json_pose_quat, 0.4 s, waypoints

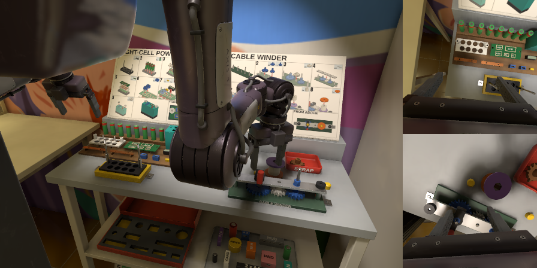R 386 -366 80, 0 0 -100, 47 -88 0, 70. L 409 218 184, 34 0 -94, 0 -100 0, 110. Base. Camera -238 -291 457, 89 16 -43, 19 -98 1
{"right": {"position": [0.386, -0.366, 0.080], "rotation": [0.001, 0.971, 0.240, -0.003], "gripper": 0.070}, "left": {"position": [0.409, 0.218, 0.184], "rotation": [0.001, 0.985, 0.000, 0.174], "gripper": 0.110}, "base": [0.000, 0.000, 0.000]}

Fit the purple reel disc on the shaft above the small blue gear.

{"right": {"position": [0.441, -0.395, 0.080], "rotation": [0.001, 0.794, 0.608, -0.001]}}
